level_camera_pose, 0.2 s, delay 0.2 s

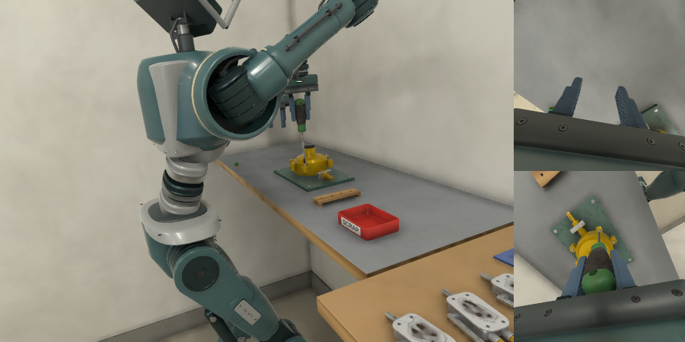R 116 164 1078, 0 100 1, -100 0 0, 33. L 57 245 1455, 0 100 0, 84 0 -54, 50. Base. Camera 380, -3 29 96, 99 11 0
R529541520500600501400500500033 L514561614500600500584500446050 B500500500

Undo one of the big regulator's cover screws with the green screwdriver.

R529541520501600501440500580000
